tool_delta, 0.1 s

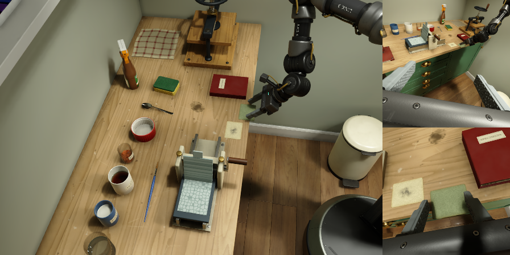R 162 1037 840, -68 72 14, 19 0 98, 65. L 426 737 225, -58 39 72, 79 4 61, 110. Camera 1068, -5 81 59, 100 7 0

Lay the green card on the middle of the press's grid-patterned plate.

R487500489500500500527 L500500501
